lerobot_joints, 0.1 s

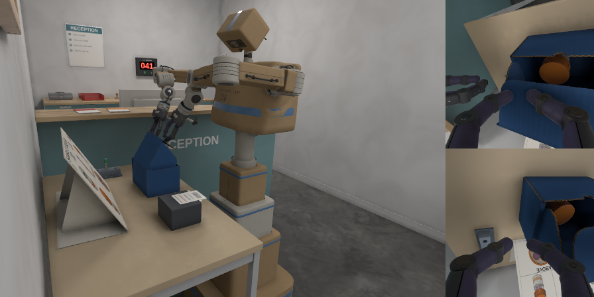R joints 92 49 -97 130 -63 -27 77, 401 -209 180, 44 26 -86, -3 96 27, 17, tips 0 -17 146, 0 17 147. L joints 98 0 -99 101 -55 -20 89, 387 -90 210, 33 -47 -82, 22 88 -41, 16, tips 0 17 146, 0 -16 146. Torso joints 555. Base. Camera 873 1028 494, -56 -79 -26, -82 57 4
{"right_j1.pos": 91.9, "right_j2.pos": 49.1, "right_j3.pos": -97.4, "right_j4.pos": 129.8, "right_j5.pos": -63.3, "right_j6.pos": -26.6, "right_j7.pos": 76.7, "right_grip.pos": 13, "right_thumb_x.pos": 0.0, "right_thumb_y.pos": -16.8, "right_thumb_z.pos": 146.0, "right_index_x.pos": 0.0, "right_index_y.pos": 16.6, "right_index_z.pos": 146.6, "left_j1.pos": 97.7, "left_j2.pos": -0.3, "left_j3.pos": -99.2, "left_j4.pos": 100.7, "left_j5.pos": -54.6, "left_j6.pos": -19.7, "left_j7.pos": 89.1, "left_grip.pos": 13, "left_thumb_x.pos": 0.0, "left_thumb_y.pos": 16.5, "left_thumb_z.pos": 145.9, "left_index_x.pos": 0.0, "left_index_y.pos": -16.3, "left_index_z.pos": 146.4, "t1.pos": 555.4, "forward.pos": 0.0, "left.pos": 0.0, "turn_left.pos": 0.0}

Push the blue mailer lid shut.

{"right_j1.pos": 94.4, "right_j2.pos": 47.1, "right_j3.pos": -93.7, "right_j4.pos": 113.2, "right_j5.pos": -62.2, "right_j6.pos": -10.3, "right_j7.pos": 65.3, "right_grip.pos": 13, "right_thumb_x.pos": 0.0, "right_thumb_y.pos": -17.2, "right_thumb_z.pos": 146.4, "right_index_x.pos": 0.0, "right_index_y.pos": 17.1, "right_index_z.pos": 146.4, "left_j1.pos": 97.6, "left_j2.pos": -0.1, "left_j3.pos": -99.2, "left_j4.pos": 100.7, "left_j5.pos": -54.4, "left_j6.pos": -19.8, "left_j7.pos": 88.9, "left_grip.pos": 13, "left_thumb_x.pos": 0.0, "left_thumb_y.pos": 17.0, "left_thumb_z.pos": 146.5, "left_index_x.pos": 0.0, "left_index_y.pos": -16.0, "left_index_z.pos": 146.2, "t1.pos": 555.4, "forward.pos": 0.0, "left.pos": 0.0, "turn_left.pos": 0.0}
